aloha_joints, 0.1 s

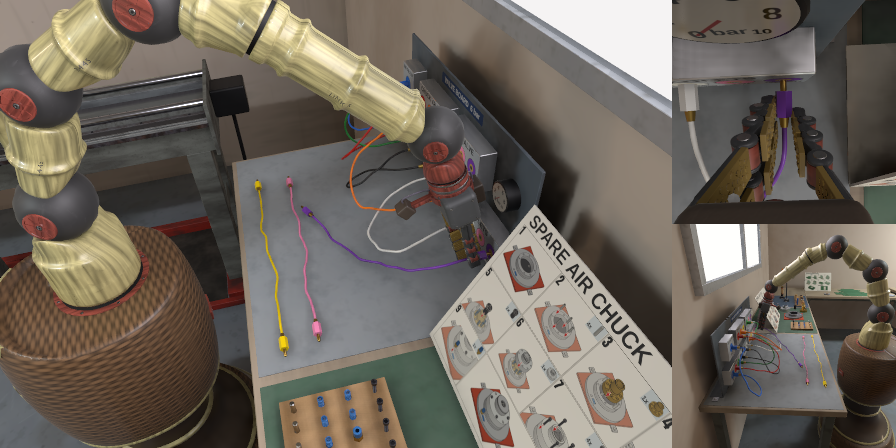R joints 27 19 32 75 7 37 -20, 676 -302 856, 28 -6 -96, -20 -98 0, 13. Torso joints 89. Base. Camera 255 -801 1506, 24 71 -66, 91 -40 -9
[0.467, 0.337, 0.560, 1.314, 0.118, 0.650, -0.348, 0.10, 0.089, 0.000, 0.000, 0.000]

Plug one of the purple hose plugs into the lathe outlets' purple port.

[0.462, 0.345, 0.553, 1.306, 0.094, 0.664, -0.331, 0.00, 0.089, 0.000, 0.000, 0.000]
